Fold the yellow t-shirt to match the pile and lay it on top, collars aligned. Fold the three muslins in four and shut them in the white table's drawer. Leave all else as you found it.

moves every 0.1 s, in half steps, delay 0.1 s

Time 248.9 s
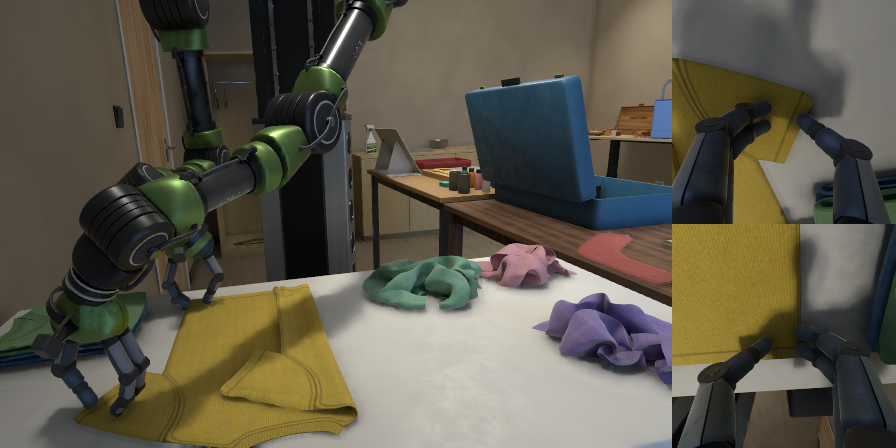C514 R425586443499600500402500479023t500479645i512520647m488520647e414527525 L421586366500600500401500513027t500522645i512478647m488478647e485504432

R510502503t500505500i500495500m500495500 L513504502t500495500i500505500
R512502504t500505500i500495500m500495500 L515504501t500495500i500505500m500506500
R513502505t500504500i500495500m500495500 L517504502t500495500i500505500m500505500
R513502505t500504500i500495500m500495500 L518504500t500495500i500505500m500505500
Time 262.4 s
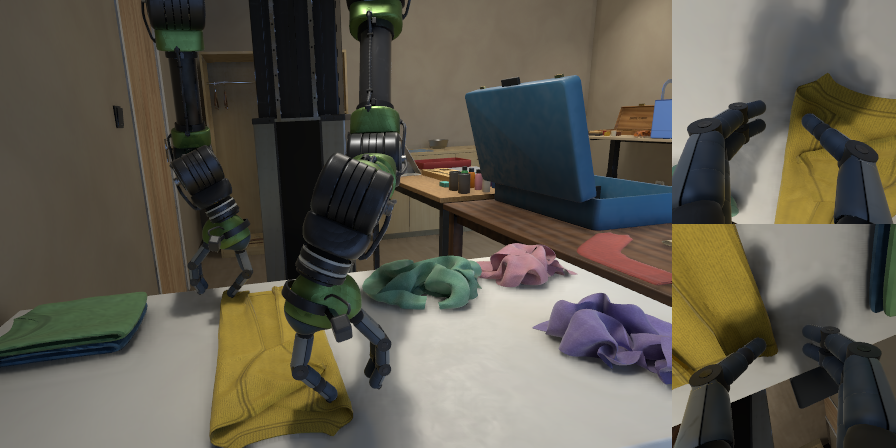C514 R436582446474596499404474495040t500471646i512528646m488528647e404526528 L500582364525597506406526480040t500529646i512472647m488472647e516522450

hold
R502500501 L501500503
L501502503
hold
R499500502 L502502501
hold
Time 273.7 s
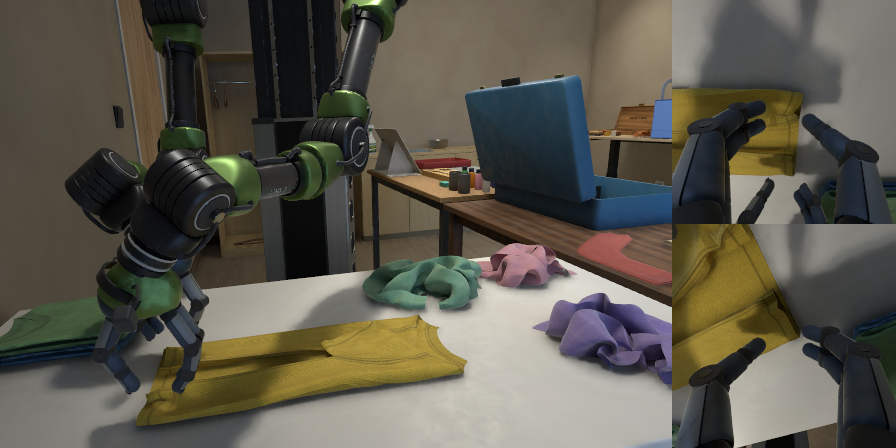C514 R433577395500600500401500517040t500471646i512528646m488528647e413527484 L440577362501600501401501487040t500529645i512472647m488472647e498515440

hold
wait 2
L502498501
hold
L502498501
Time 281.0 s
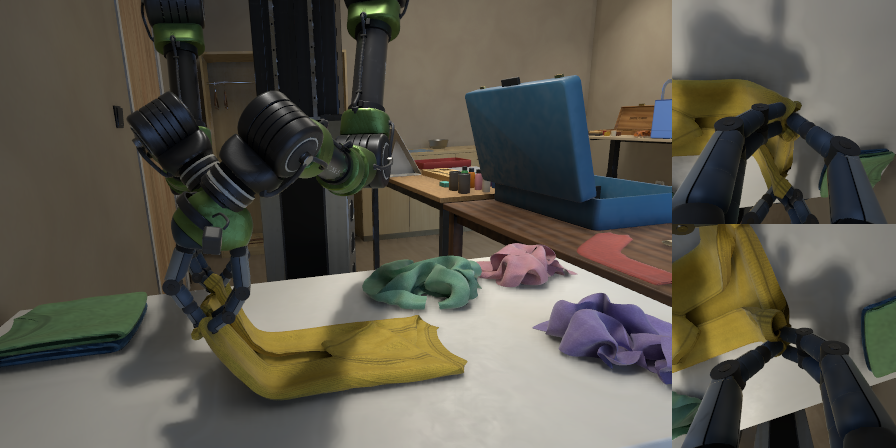C514 R452558398491599494401492509000t500491644i512503646m488504645e418527483 L459558366485599495403485483001t500511645i512494646m488494646e510523452

R558454514498498508500 L558454514498498513500
R558462514498498508500 L558464514498500513500
R561466513498498508500 L559468512496500512500
R561470513496498507500 L560472515497500510500
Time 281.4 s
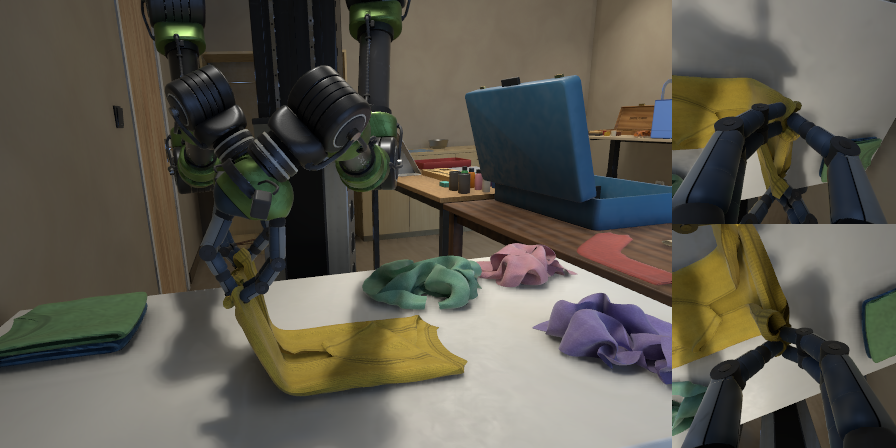C514 R462550400486599492401487508000t500491644i512503646m488504645e422526480 L469550368478597493404477483001t500511645i512494646m488494646e515525456

R562474516497498505500 L562474516497498510500
R560478515497496505500 L562478516497498510500
R558482514497496505500 L560482515497498510500
R555486515497498505500 L556486513498498508500
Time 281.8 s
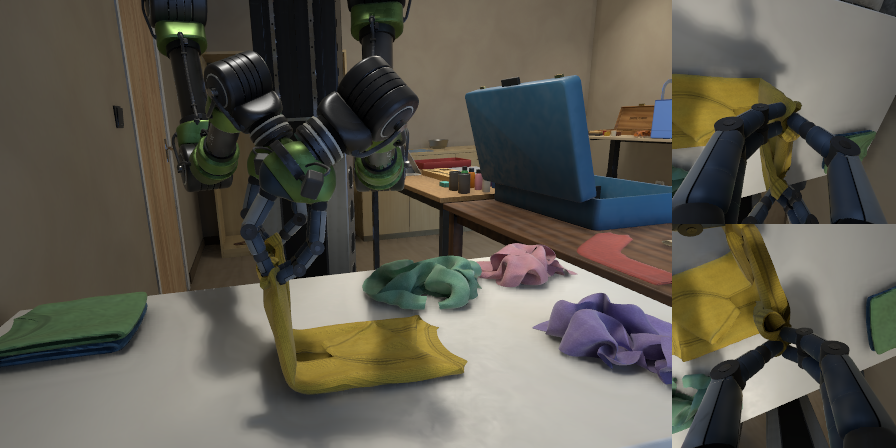C514 R473546402483598490402483507000t500491644i512503646m488504645e427525478 L480546370471595491406470482000t500511645i512494646m488494646e519526460

R552488513497498505500 L550490512498500508500
R535494511 L533494510
L515496505
hold
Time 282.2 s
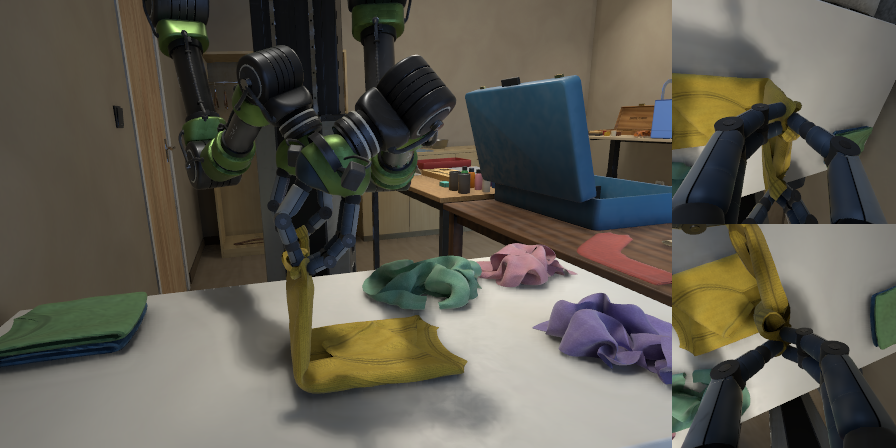C514 R482544404479597489402480506000t500491644i512503646m488504645e432523476 L489544372467594489408466482000t500511645i512494646m488494646e522527462

hold
hold
hold
L498498504
R498498504
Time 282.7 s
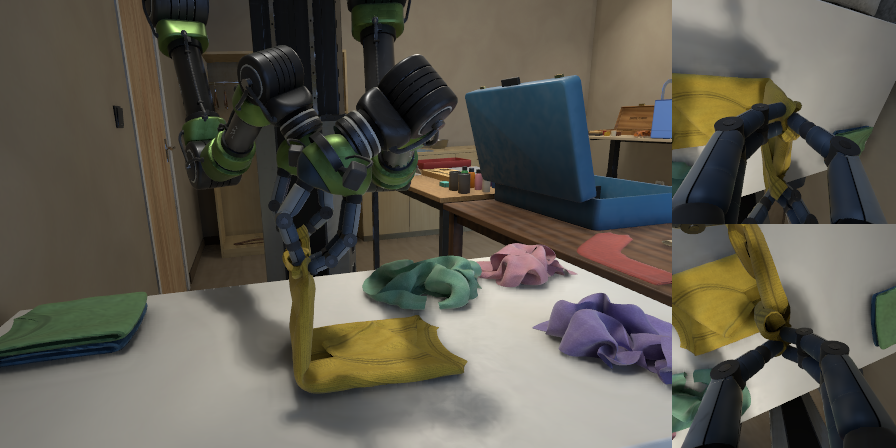C514 R482544404480597489402480506000t500491644i512503646m488504645e432523476 L489544372467594490408466482000t500511645i512494646m488494646e522527462

L496498503
hold
hold
hold
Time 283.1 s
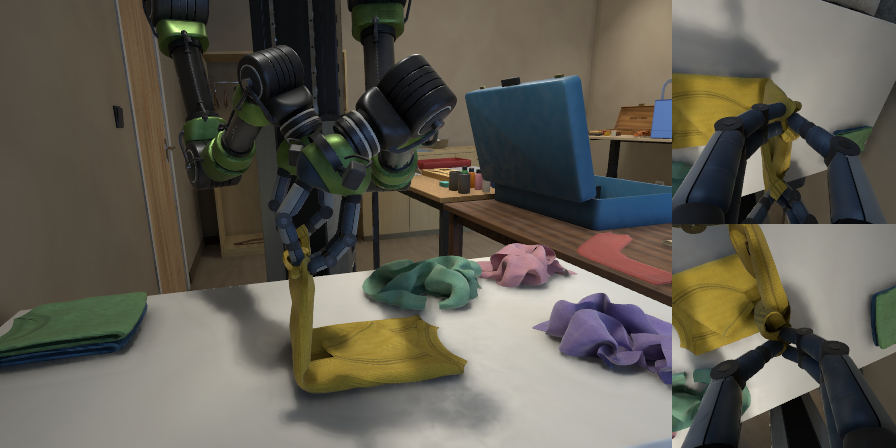C514 R481544404480597489402480506000t500491644i512503646m488504645e432523476 L488544372467594490408466482000t500511645i512494646m488494646e522527462

R515500505501500503500 L515500505498498504500
R531502509500498504500 L531502509499498506500
R546506510499498506500 L547506513498498508500
R550510512499498506500 L552508513498500508500
R553512511499498506500 L554512512497500510500
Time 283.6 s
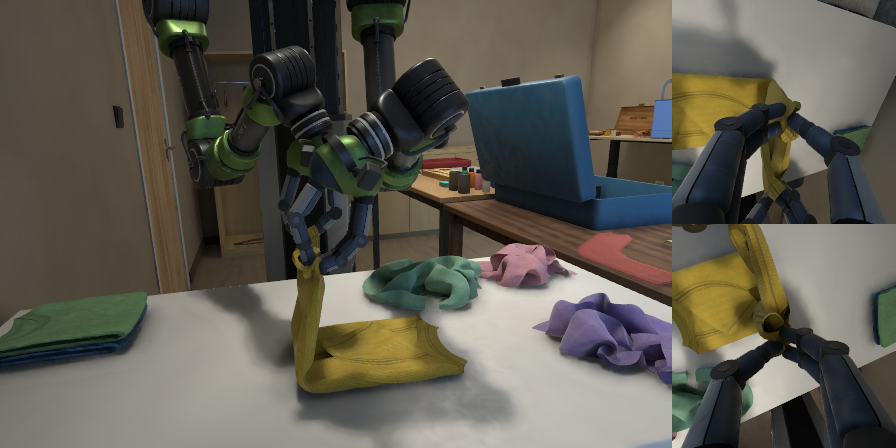C514 R486545405478597489403478505000t500491644i512503646m488504645e434522476 L493545373465593489409463482000t500511645i512494646m488494646e523527464

R553512511499498506500 L554514512497500510500
R553516511499498506500 L554518512499498511500
R554518512499498506500 L554520514499498511500
R556524513498498508500 L554524512499498511500
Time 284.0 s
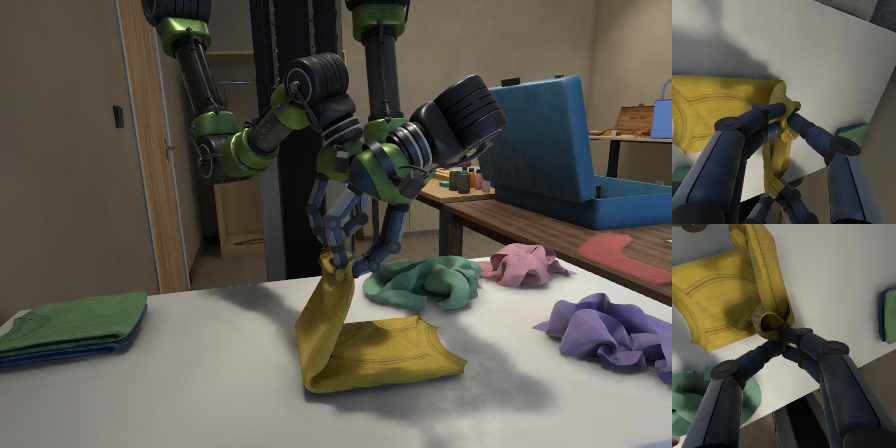C514 R496547406473596488404474504000t500491644i512503646m488504645e440520474 L503547375459590487411457482000t500511645i512494646m488494646e525528467

R556526513498498508500 L556526513497500510500
R554532512498498508500 L556532513496500512500
R554536514498498508500 L554536512496500512500
R552542513498498508500 L552542513499500511500
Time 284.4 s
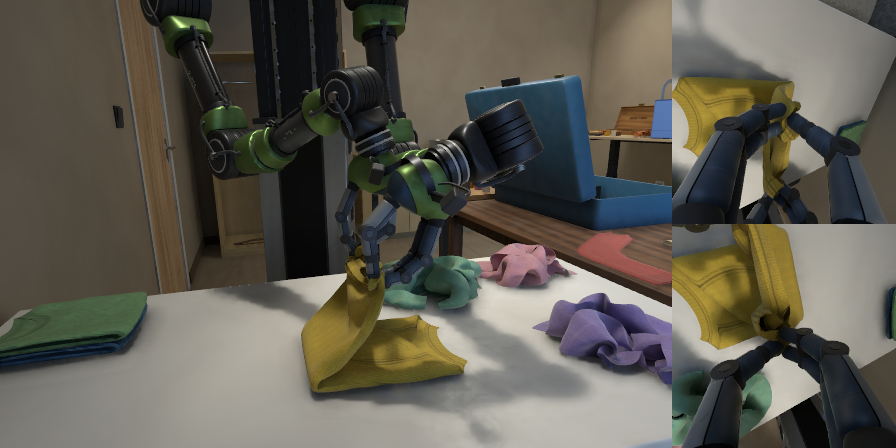C514 R506552408468594487405468503000t500491644i512503646m488504645e446518473 L513552377453587486415451482000t500511645i512494646m488494646e527528468

R550544512496498507500 L548546511497500510500
R544546511498498508500 L544548511497500510500
R539548511498498508500 L540548509497500510500
R533548510498498508500 L536546509498500508500
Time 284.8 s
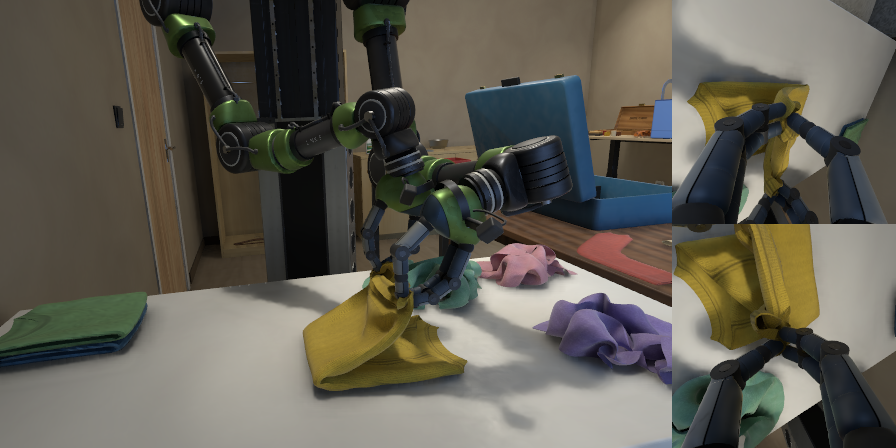C514 R515560410463592486407463503000t500491644i512503646m488504645e452515473 L522560378446583484419444483000t500511645i512494646m488494646e529528468

R529548508498496508500 L529546508498500508500
R525546508499496506500 L526548506498500508500
R523544507499496506500 L523546507498500508500
R520544506500498504500 L520544506498500508500
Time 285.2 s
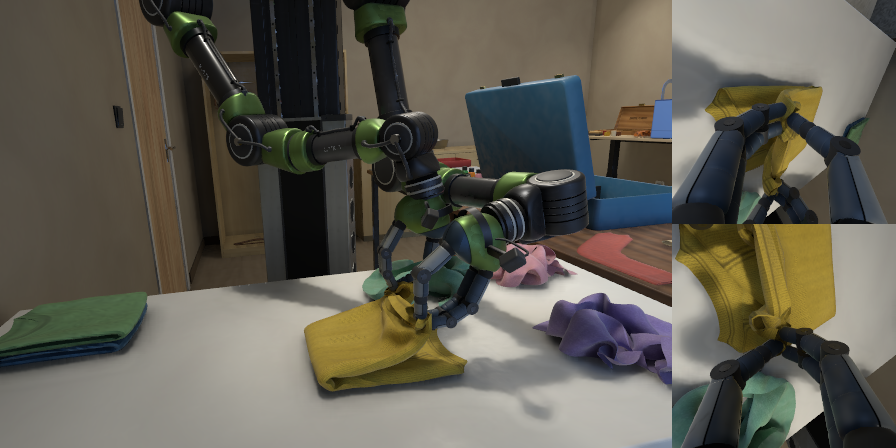C514 R521569411458589484409458501000t500491644i512503646m488504645e458511471 L528569380442579483422439484000t500511645i512494646m488494646e532527467

R518540505500498504500 L515540505499500506500
R509528505 L510526503
L503512504499500502500
hold
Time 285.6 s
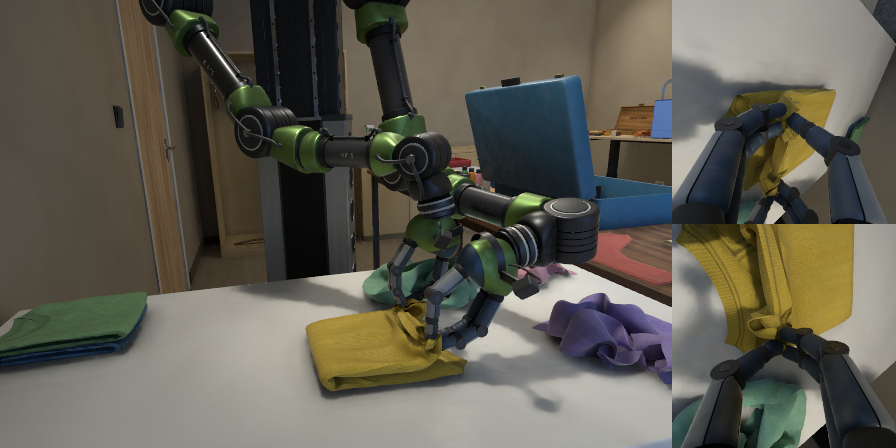C514 R524577412455588484411455500000t500492644i512503646m488504645e463507470 L531577380438577483425436484000t500511645i512494646m488494646e534526464

hold
hold
L499498502
Rt500521488i500483491 Lt500477488i500517492m500516492
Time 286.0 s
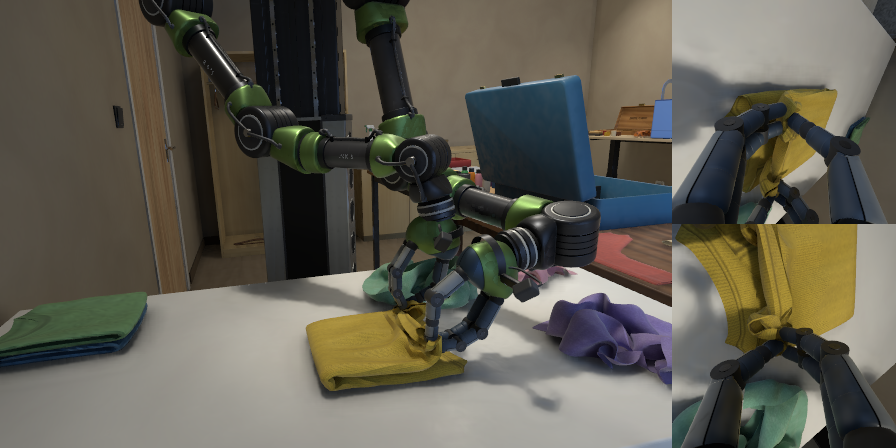C514 R524577412456588484411455500000t500492644i512503646m488504645e463507470 L531577380438576483425436484000t500511645i512494646m488494646e534526464

R499502502t500514492i500490494m500492495 L499502502t500485492i500510495m500509495
R499504502t500499499i500506499m500506500 L499504502t500499497i500496499m500496499
R499506502t500488501i500516500m500516501 L499506502t500509500i500486501m500486501
R499506502t500485502i500517501m500517502 L500504500t500511501i500484501m500485501
R499504502i500514501 L499502502t500511502i500487501m500487501
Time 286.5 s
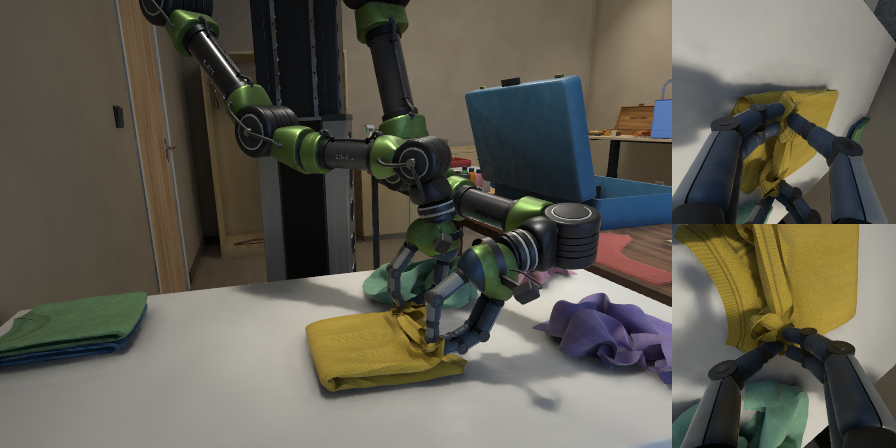C514 R524578412455588484411455500003t500489644i512509645m488510645e463507470 L531578380438576483425435485007t500513644i512490645m488489645e534526464

Rt500495501i500506501m500505501 L499500502t500505501i500495501m500495501
Rt500499500i500501500m500501500 Lt500501500i500499500
Lm500501500
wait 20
R501500503501500494500 L501498503502502492500
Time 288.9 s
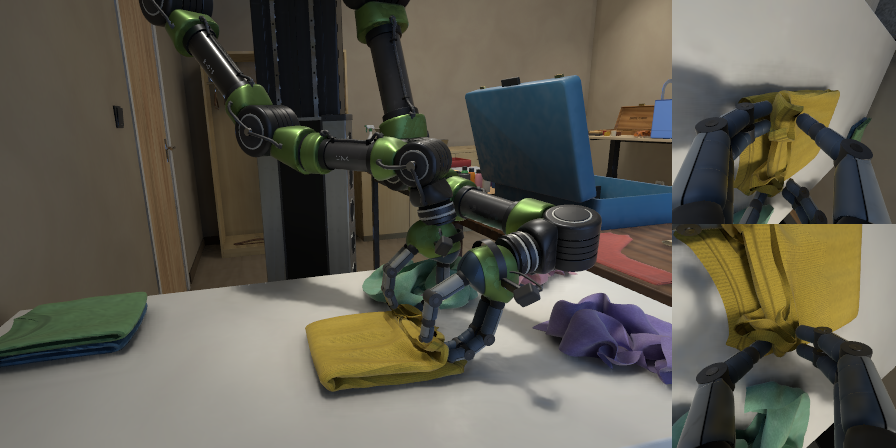C514 R524579412456588484411455500026t500478646i512521647m488521647e463507470 L531579380438576483425435484027t500522645i512479646m488479647e535526464

R503500504503502486500 L503498504505502482500
R504500505506502479500 L504500505507502477500
R506500505507502477500 L504500505508502475500
R508500506506502474500 L509500505509502473500
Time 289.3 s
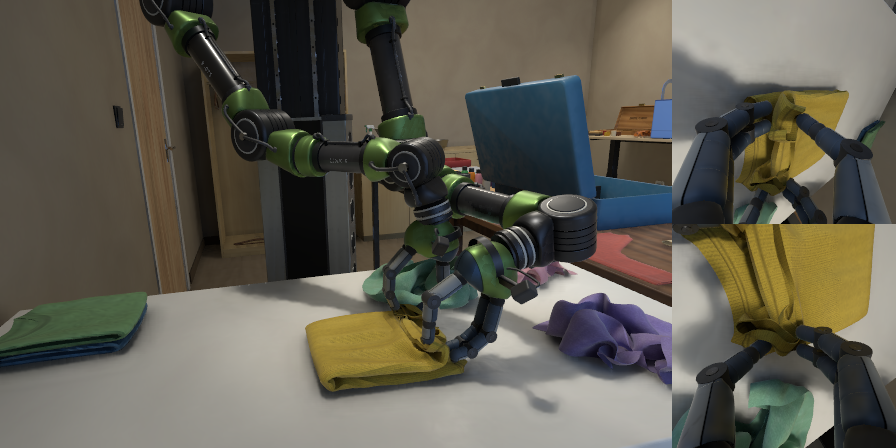C514 R525579412463592487407463500026t500478646i512521647m488521647e460509470 L532579380446583486419444483027t500522645i512479646m488479647e534527464

R511502505507504472500 L511500505509504469500
R512502506507502470500 L512502506509504469500
R515502505504500466500 L514504507507504468500
R517504506502500465500 L518504509506502467500
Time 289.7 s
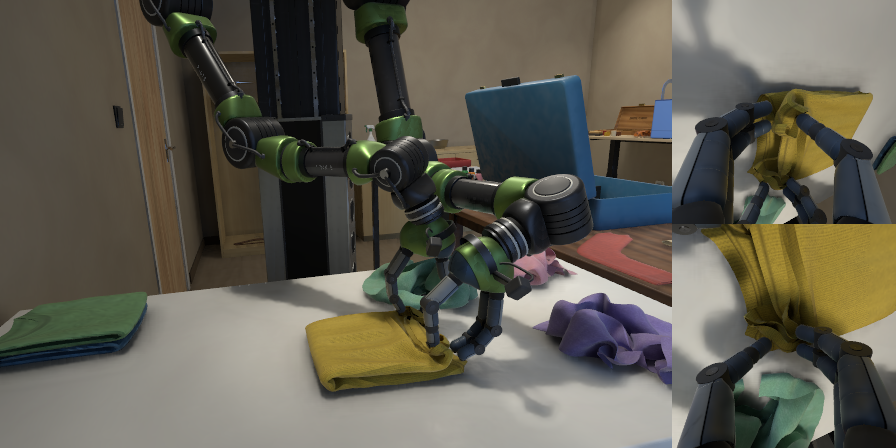C514 R528580413480598491402480500026t500478646i512521647m488521647e455513471 L535580381461592492410461482027t500522645i512479646m488479647e532527465

R519504507502500465500 L522504509505502469500
R529502510503500472500 L532502512504502475500
R539500511502498483500 L541502512503502486500
R544500511500500491500 L547500513502500492500
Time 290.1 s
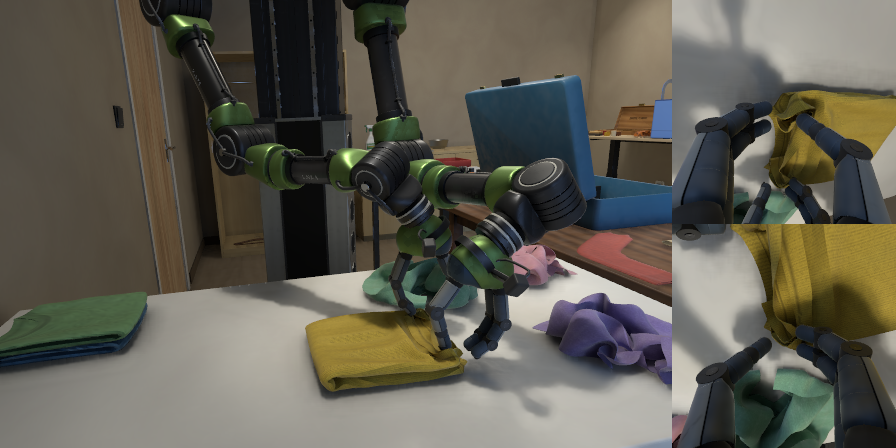C514 R533580414499600493400499500026t500478646i512521647m488521647e450516474 L540581383478597495404478483027t500522645i512479646m488479647e531527466

R539498511 L546498512
R525490508 L531488509
R509480505 L515478505
R496466503 L505464503
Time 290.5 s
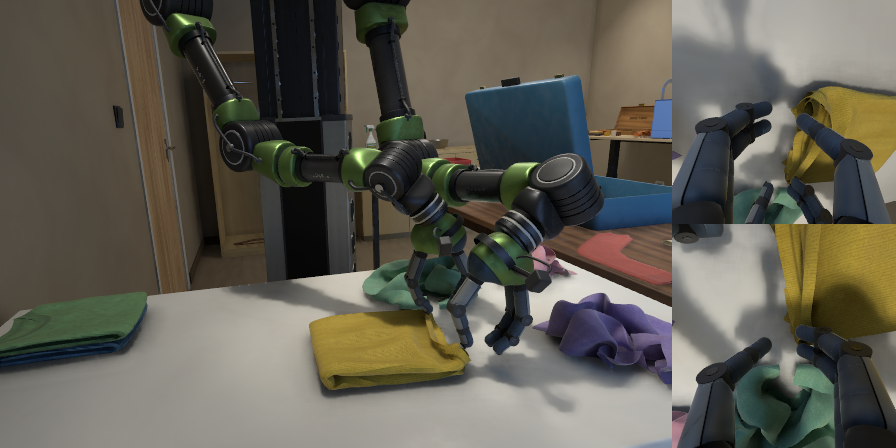C514 R539580415501600493400501500026t500478646i512521647m488521647e453514473 L547580384480598496404479482027t500522645i512479646m488479647e532527465

R492454503 L501452503
R488448501 L501446503
R487450498 L499446502
R489464499 L499462502
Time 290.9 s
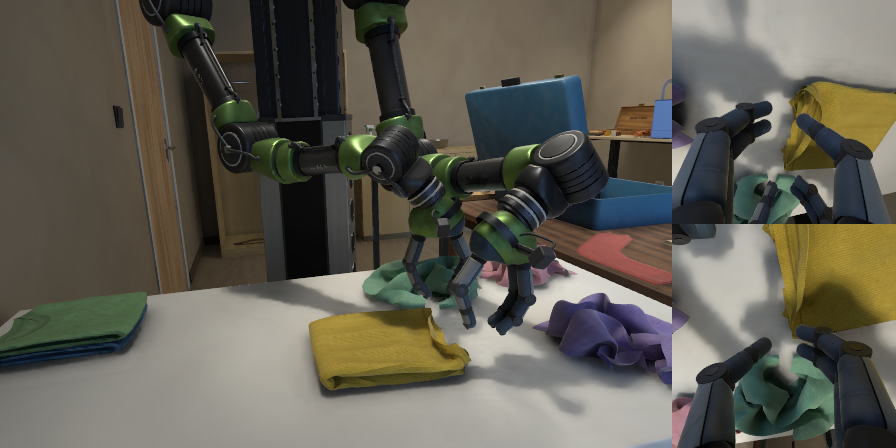C514 R538572415502600493400502500026t500478646i512521647m488521647e452515473 L548572385480598496404480482027t500522645i512479646m488479647e533527465

hold
hold
hold
hold
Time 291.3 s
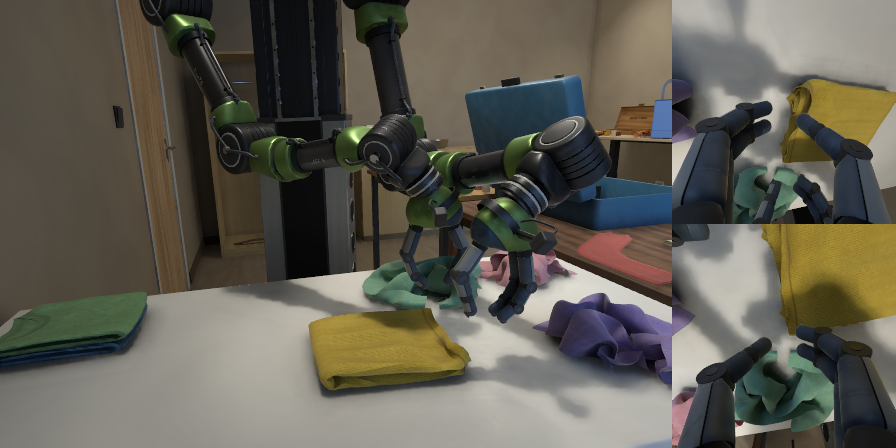C514 R537569415501600493400501500026t500478646i512521647m488521647e451516474 L548569384480598496404480482027t500522645i512479646m488479647e533527465

hold
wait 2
R480496499t500497500i500503500m500503500 L477494497499500497500t500504500i500496500m500496500
R460492495503502499500t500495500i500505500m500505500 L454492492501500494500t500505500i500495500m500495500
R441492492504504497500 L434492489502500492500
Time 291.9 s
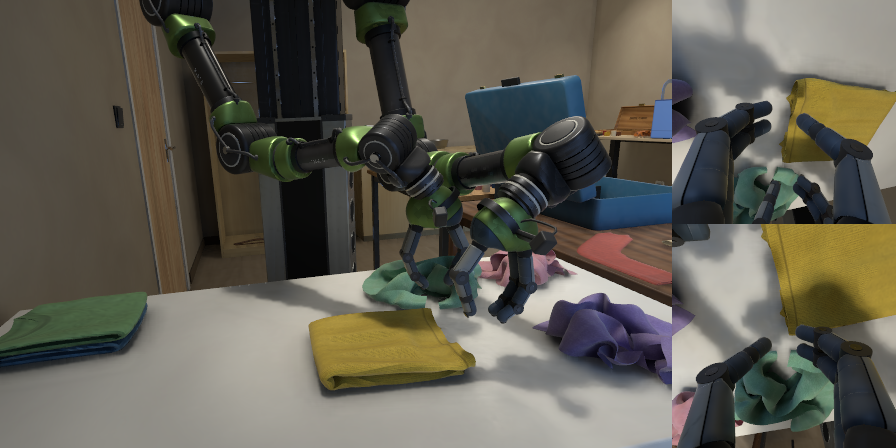C514 R537569415501600493400501500027t500477646i512521647m488522647e451516474 L547569384480598496404480482028t500523645i512478646m488478647e533527465

R433492490505504496500 L425492489503498490500
R428494488505506496500 L420494489502498487500
R425496489505506496500 L417494487502498487500
R422498490505506496500 L415496486502500487500
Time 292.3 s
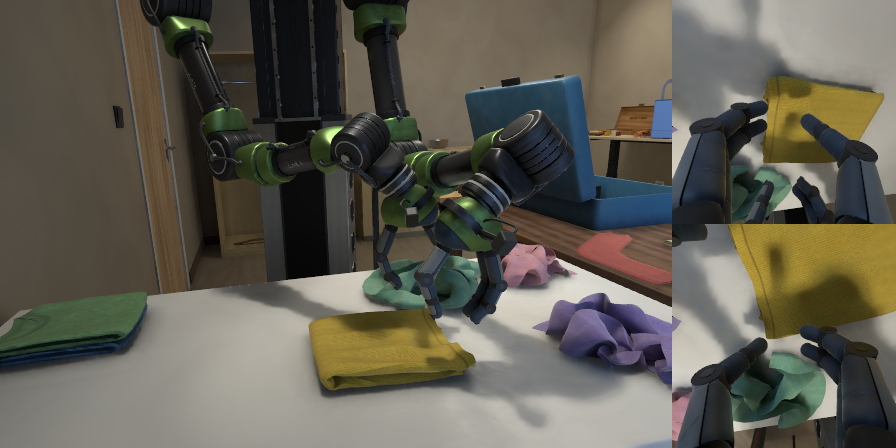C514 R526567413503600495400504502036t500473646i512526647m488526647e443520475 L535568382487599498403487481036t500527645i512474646m488474647e528527466

R420498489505506496500 L412498484502500487500
R419500488505506496500 L409500485502498487500
R417504487505506496500 L409504485503498486500
R419510488505506494500 L411508486504498484500
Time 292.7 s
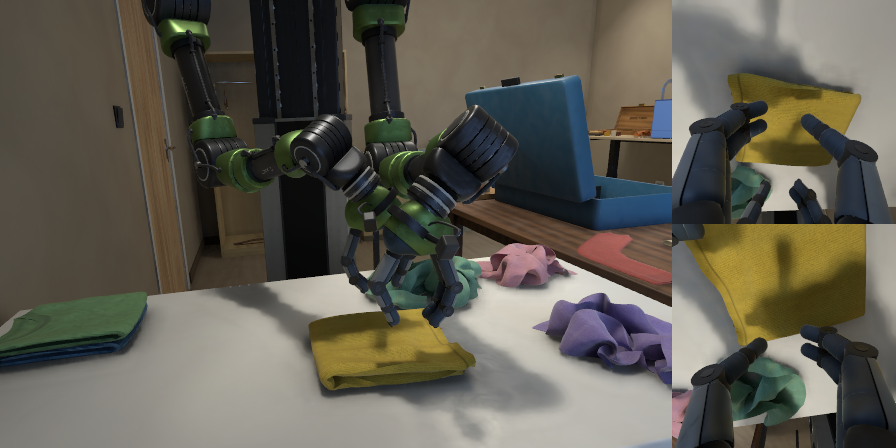C514 R512567410506600498400507506036t500473646i512526647m488526647e435523478 L520568379495600499402495481036t500527645i512474646m488474647e525528466

R421514487505506494500 L415512486502498483500
R425518489505506494500 L420516486501498485500
R431520490505506496500 L423518488503498486500
R437520491505504496500 L429520489502500487500
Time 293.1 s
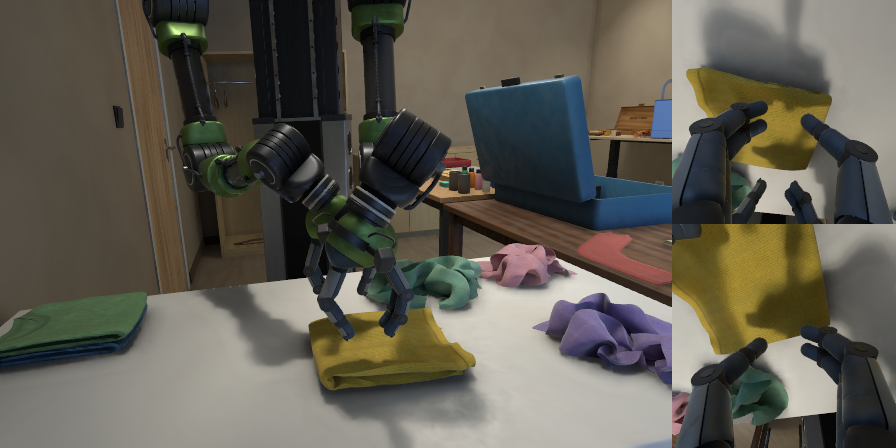C514 R498570408510599501401510510036t500473646i512526647m488526647e428525481 L505570376506600501402506480036t500527645i512474646m488474647e521527464

R444520491505504496500 L437520491501500489500
R462514496 L460512495
L480504499
hold
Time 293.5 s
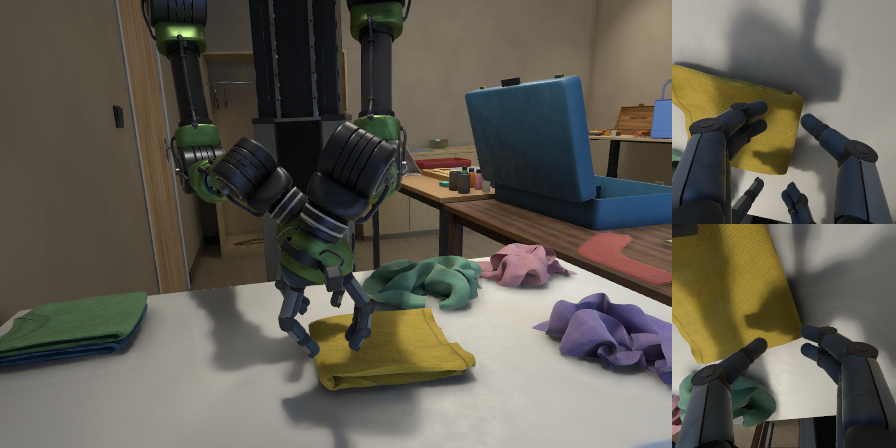C514 R488573406514599503402513513036t500473646i512526647m488526647e424527483 L494574374513599503403513479036t500527645i512474646m488474647e517526461

L499498502500500500500
hold
hold
hold
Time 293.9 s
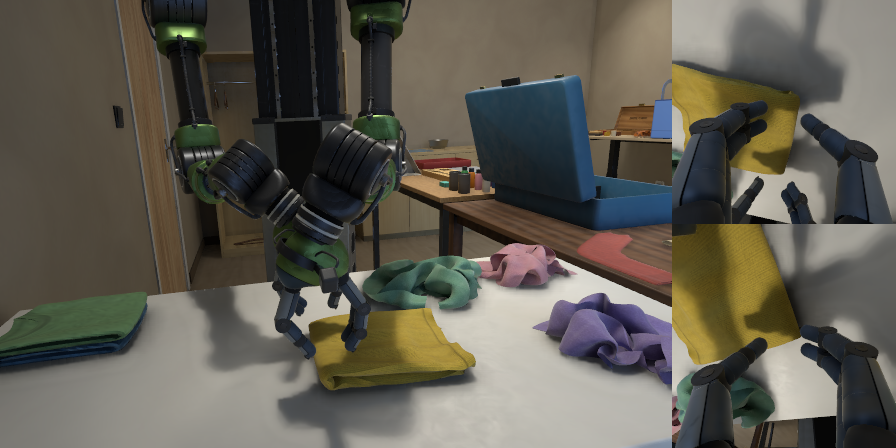C514 R487574406513599503402513513036t500473646i512526647m488526647e423527484 L493574374513599503403513479036t500527645i512474646m488474647e517526460

R499512502498498499500 L501512503
R502524501498496499500 L502524505500502500500
R502534501498494499500 L503534508
R504534502498494499500 L503536508501504498500
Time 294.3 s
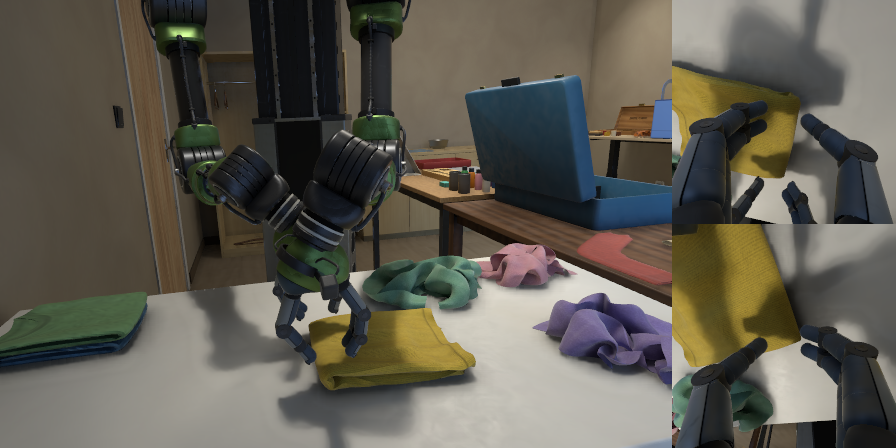C514 R487576406513599503402513512036t500473646i512526647m488526647e423527484 L493576374513599503403513480036t500527645i512474646m488474647e517526461

R503534504498492499500 L503536508
R503532504 L501532507
R501522503500496500500 L500522504500502500500
hold
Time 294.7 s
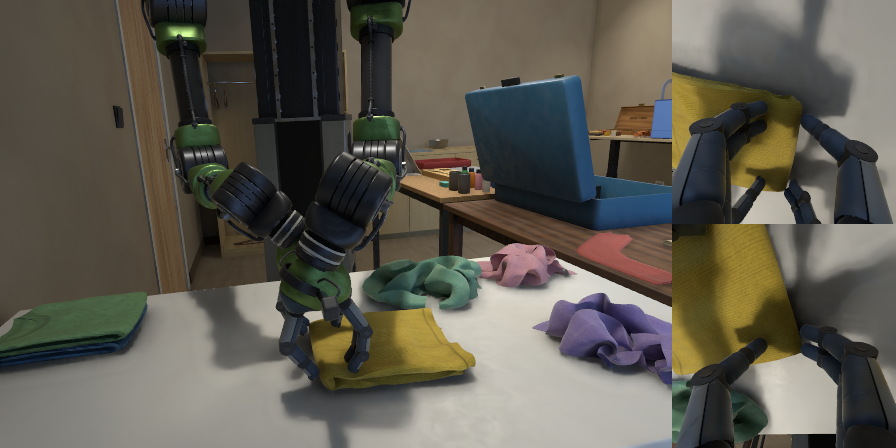C514 R488583406514599503401513508036t500473646i512526647m488526647e424526483 L494583375514599503403514482036t500527645i512474646m488474647e517527462

R499502502
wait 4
R499500502 L501500503
R501504503 L501502503
R501506503 L501504503
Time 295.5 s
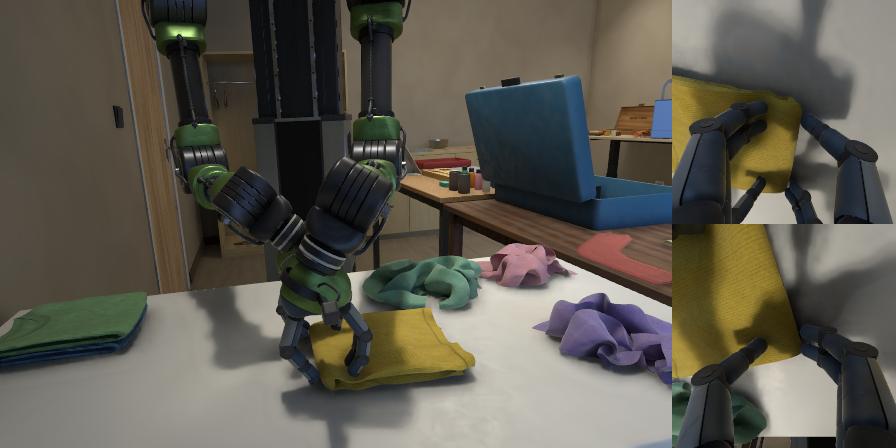C514 R488583406514599503401513507036t500473646i512526647m488526647e424526483 L494584375514599503403514482036t500527645i512474646m488474647e517527462

R501506503 L499504502
R499506502 L499506502
hold
R500502500 L501504503
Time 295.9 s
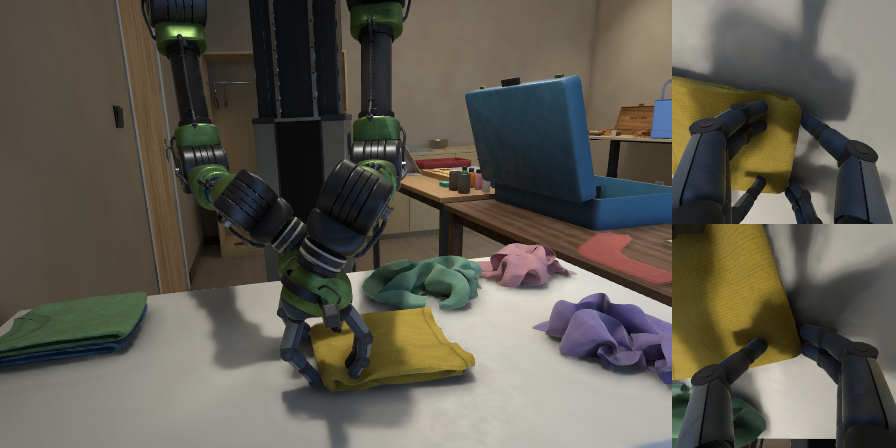C514 R488585406514599503401513507036t500473646i512526647m488526647e424526483 L494585375514599503403514482036t500527645i512474646m488474647e517527462

R502502501
hold
Li500499501
R499500502
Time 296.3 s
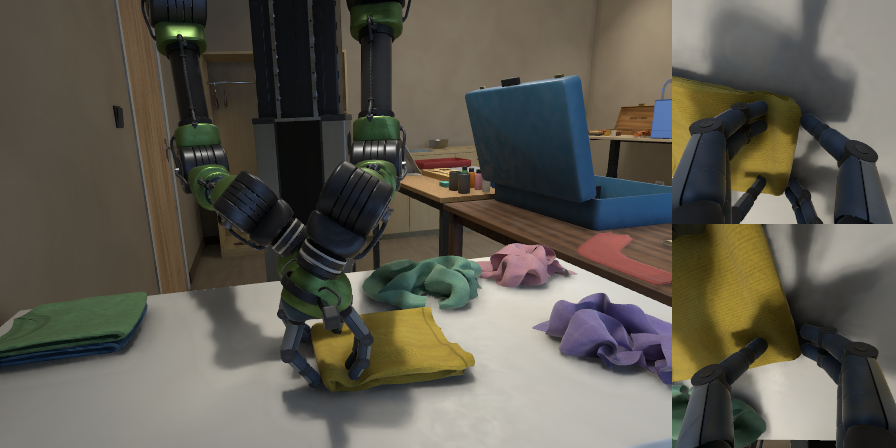C514 R488585406514599503401514507036t500473645i512526647m488526647e424526482 L494585375514599503403514482036t500527645i512474647m488474646e517527462

hold
Rt500499500
Rt500505500i500495500m500495500 Lt500496500i500505500m500504500
R504502502 L504500502
R508502502i500495500m500495500 L507500504t500496500i500505500m500504500
R510504503t500505500i500495500m500494500 L509502505t500496500i500505500m500505500
R510504503t500505500i500495500m500494500 L509502505t500496500i500505500
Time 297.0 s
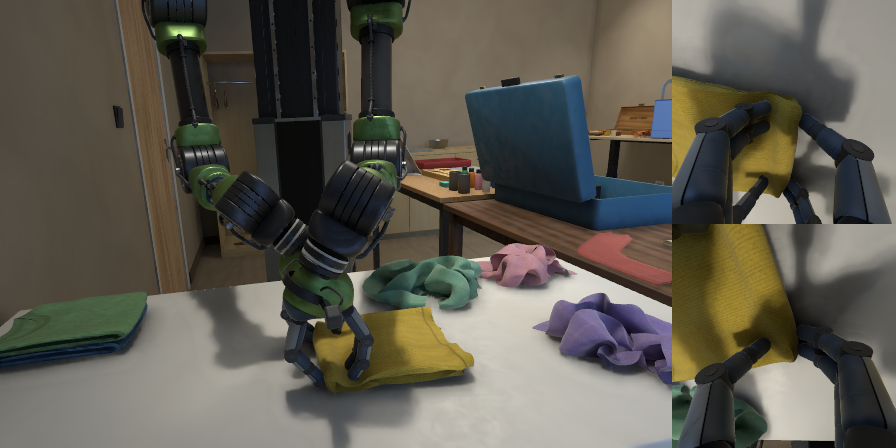C514 R489585406514599503401514507027t500477645i512521647m488521647e424526482 L495585375514599503403514482028t500523645i512479647m488478646e518527462

R508502502t500505500i500495500m500494500 L510502503t500496500i500505500m500504500
R508502502t500505500i500495500m500494500 L510502503t500496500i500505500m500504500
R510504503t500505500i500494499m500494499 L510502503t500495500i500505500m500504500
R510504503t500505500i500494499m500493499 L509502505t500495500i500505500m500503501
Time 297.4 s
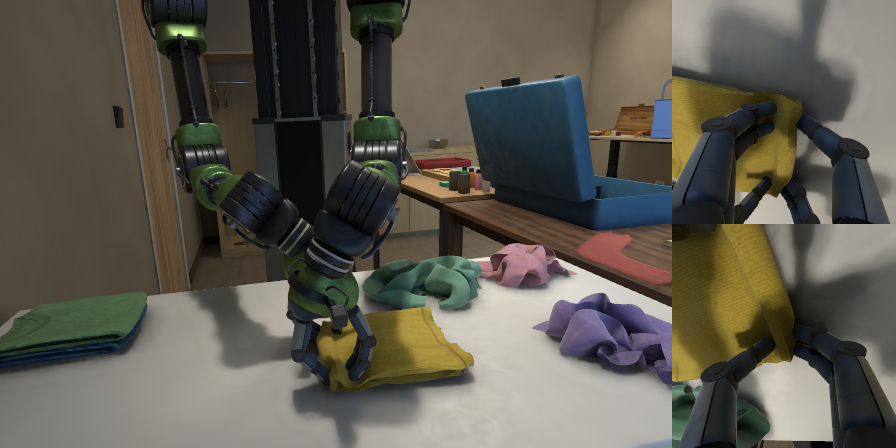C514 R491585406514599503401514507016t500483645i512517647m488516647e425526482 L496585375514599503403514482019t500519645i512484646m488483646e518527462

Rt500505500i500494499m500493499 Lt500495500i500504500m500503501
Rt500505500i500495500 L504504502t500495500i500505500m500504501
R501506503t500502500i500495500m500494500 Lt500494499m500504500
Rt500499500i500495500m500494500 Lt500494499i500505500m500505500
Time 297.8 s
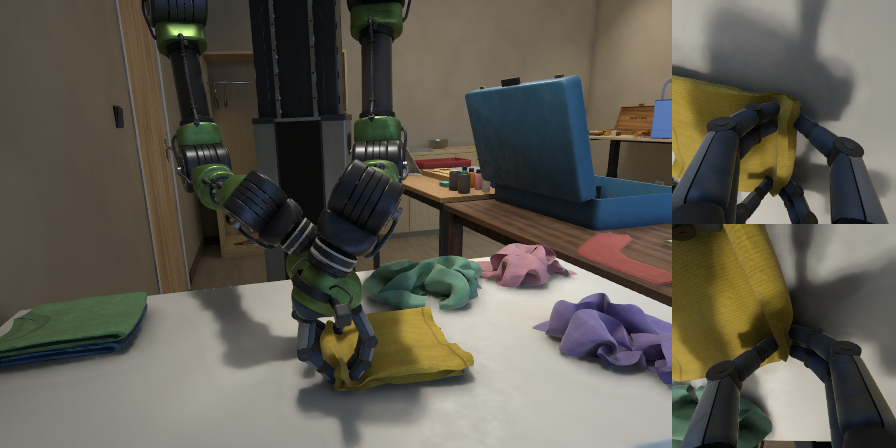C514 R492585406514599503401514507008t500486646i512513647m488511647e425526481 L497585375514599503403514482012t500516646i512488647m488487647e518527463

Ri500494499m500494499 Lt500499500i500506500m500506500
Ri500493499m500492499 Li500501500
Rt500501500i500493499 L499504502t500491497i500506498m500506498
Rt500501500m500493499 Lt500481492i500513494m500513494
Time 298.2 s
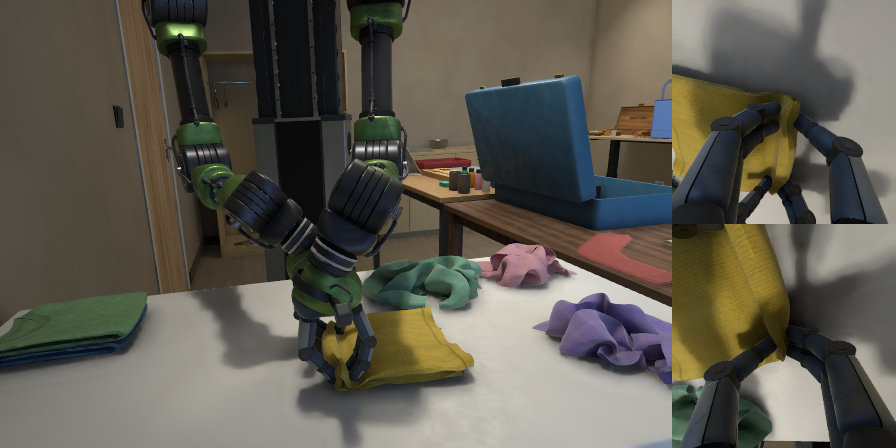C514 R492585406514599503401514507007t500484646i512509647m488507648e425526481 L497585375514599503403514482011t500516647i512489647m488488648e518527462

Ri500493499m500497498 L499504502t500474486i500520490m500519490
R498504504i500493499 Lt500476486i500520490m500519490
Rt500502499i500495499m500496498 Lt500477487m500518491
Rt500511495i500491495m500489495 Lt500477488
Rt500520491i500485492m500482492
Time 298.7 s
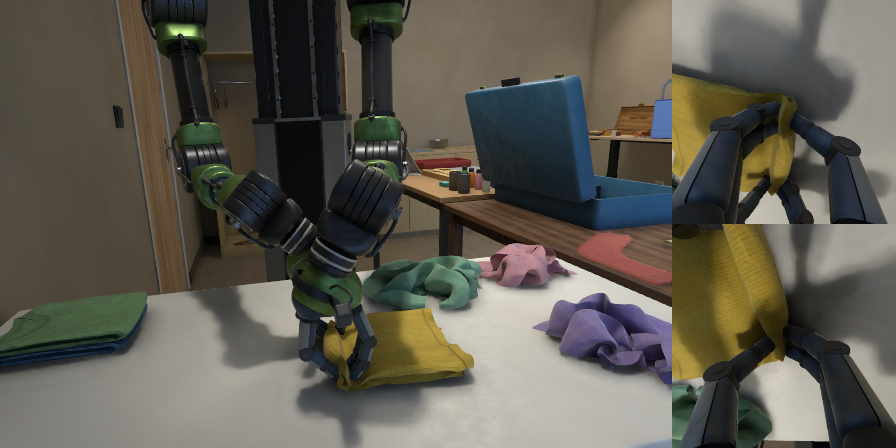C514 R492585406514599503401514507006t500483646i512506648m488506647e425526481 L497585375514599503403514482004t500511645i512490646m488490646e518527462

Rt500526487i500480489m500478489
hold
Ri500481490
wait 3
R503492504498500504500 L504490502498500504500
R504476505496500507500 L505476503498500508500
R508464506495500511500 L510464503496500512500
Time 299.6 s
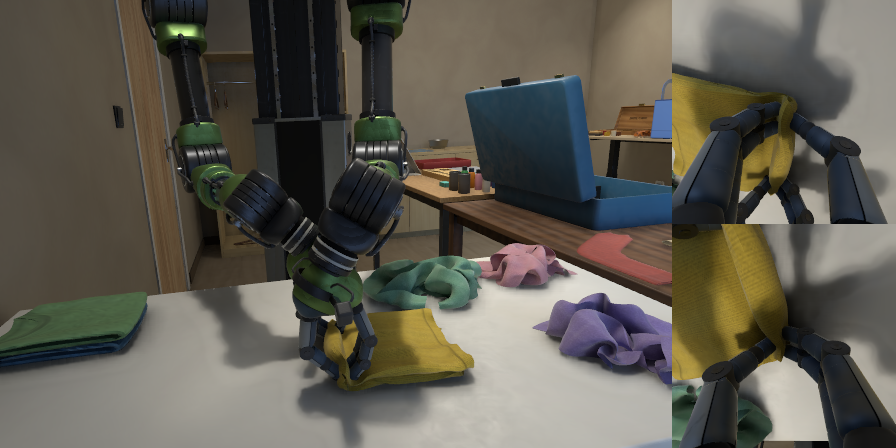C514 R492584406513599502401513507004t500484645i512505647m488504647e425526481 L498584376513599503403513482004t500511645i512490646m488490646e518527463

R512456508494500512500 L512456504495500513500
R514452507494500512500 L513452505495500513500
R516448508493500514500 L515450505497500514500
R517448506493500514500 L516450504497500514500
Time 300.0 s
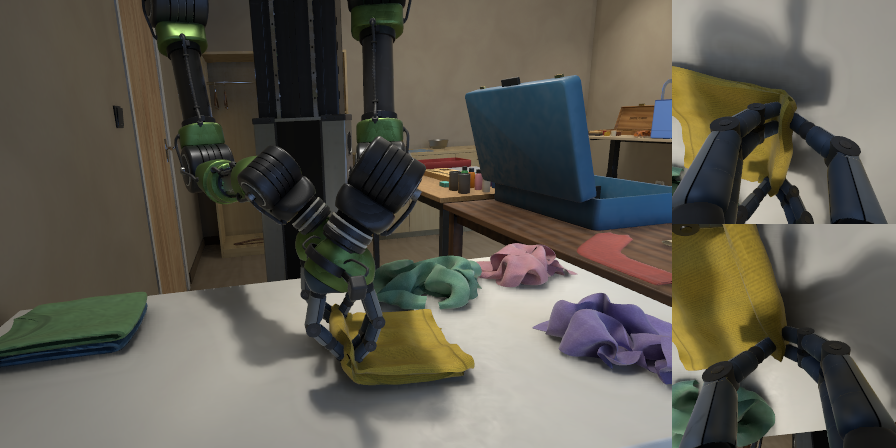C514 R494577407506600499400506507004t500484645i512505647m488504647e427526482 L500576376505600500402505482004t500511645i512490646m488490646e520527465

R520448506493500514500 L520450506497500514500
R521448506494502512500 L522450505496500516500
R525448508492502512500 L526450506498498517500
R527450509492502512500 L528450507498498517500
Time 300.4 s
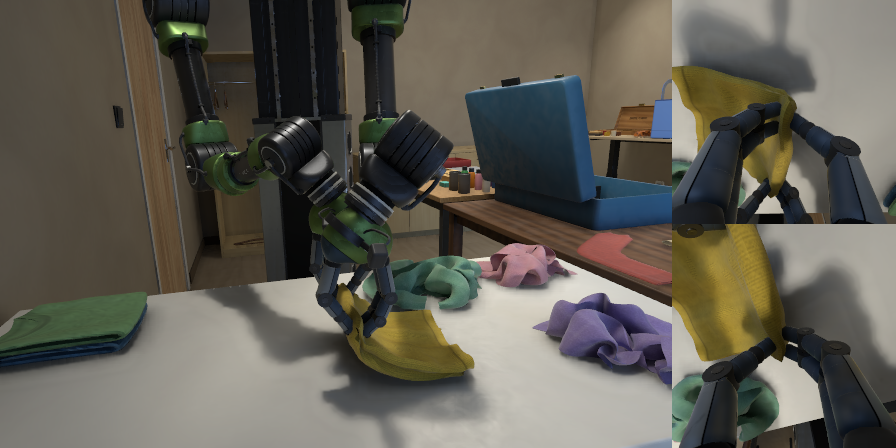C514 R498568408497600494400497507003t500484645i512505647m488505647e430525481 L503567376495600498402495482004t500511645i512490646m488490646e521528466

R527454509492502512500 L528452507497498514500i500519491
R528456507492504512500 L529456506497500514500
R528460507493504510500 L529460506498500513500
R528464507493502510500 L529464506498498513500
